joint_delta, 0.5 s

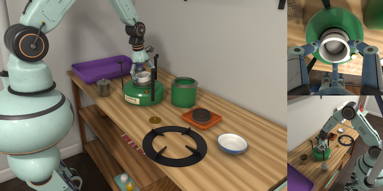R joints -8 37 106 -2 23 120, 518 77 135, 16 2 -99, -33 -94 -7, 75, tips 0 -48 147, 40 21 146, -38 22 146. Torso joints 314. Base. Camera -111 -911 593, 48 75 -44, 84 -55 -1

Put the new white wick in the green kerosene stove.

R499553398506636494485t500509499i488495498m508494499 B500500500
